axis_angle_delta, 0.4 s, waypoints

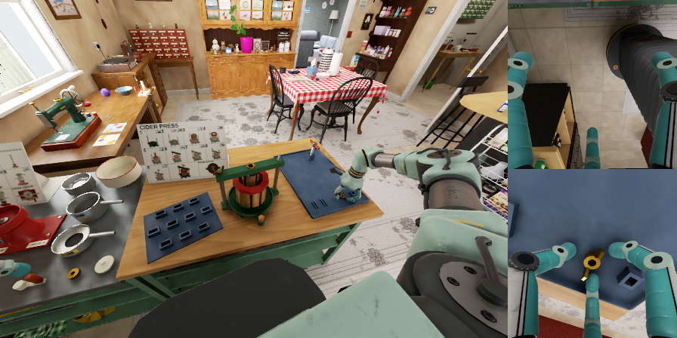R 417 -611 21, 0 0 -100, -6 -100 0, 46, tips 0 -31 147, 27 16 147, -27 16 147. L 292 382 364, 0 0 -100, 36 -93 0, 142, tips 0 82 147, 71 -41 147, -71 -41 147. Base. Head -22 43. Camera 102 -10 673, 68 -28 -68, -37 -93 1

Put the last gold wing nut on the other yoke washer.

right position: 0.0 0.0 -0.1; rotation: -0.66 -0.42 -0.63 0.3; gripper: 2.8; thumb: 0.0 1.1 0.0; index: -0.9 -0.5 0.0; middle: 0.9 -0.5 0.0
left position: -0.1 0.0 0.0; rotation: -0.47 -0.88 -0.07 0.1
base: 0.0 0.1 0.0
